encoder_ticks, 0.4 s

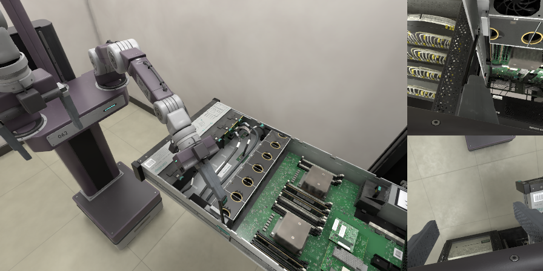R joints 0 20 60 0 100 0, 430 -189 319, 0 0 -100, 0 100 0, 110. L joints -14 59 50 0 12 1, 772 4 173, 83 -21 -52, 25 97 0, 0. Torso joints 674. Camera 919 -263 692, -42 56 -71, 79 61 1
2050,2270,2732,2048,3190,2046,110,1883,2723,2617,2043,2184,2056,0,674

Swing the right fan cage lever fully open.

2051,2275,2726,2048,3192,2046,110,1884,2742,2588,2033,2182,2065,1,674
